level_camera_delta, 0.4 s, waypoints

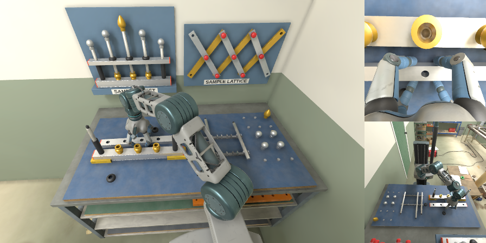R -208 645 552, 0 100 0, -76 0 65, 59, tips 0 -39 158, 39 0 157, 0 39 157, -40 0 158. Base. Head -4 43. Camera 683, 0 68 73, 100 0 0

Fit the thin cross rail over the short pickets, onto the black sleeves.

R500490500500500500481t500530486i457500477m500457477r544500476 B500500500
